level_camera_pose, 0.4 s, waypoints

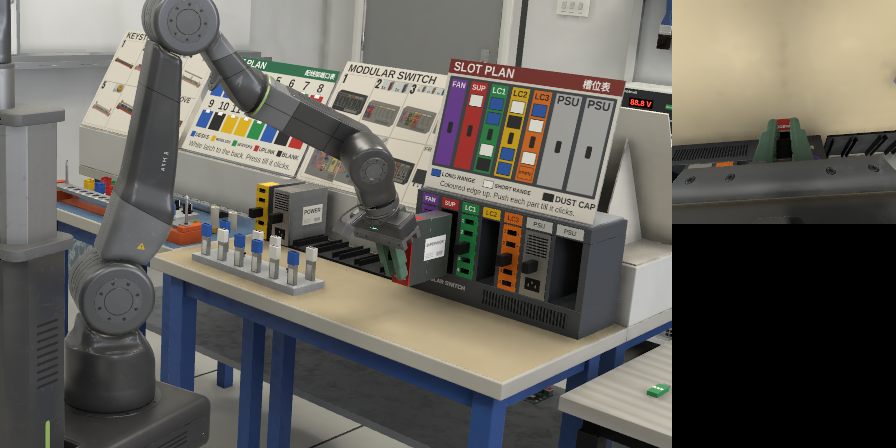R 137 495 1703, 29 90 33, -74 0 67, 14. Base. Camera 574, 2 24 97, 100 -7 0
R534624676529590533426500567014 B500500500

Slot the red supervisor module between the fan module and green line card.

R546623688531589534426500567000
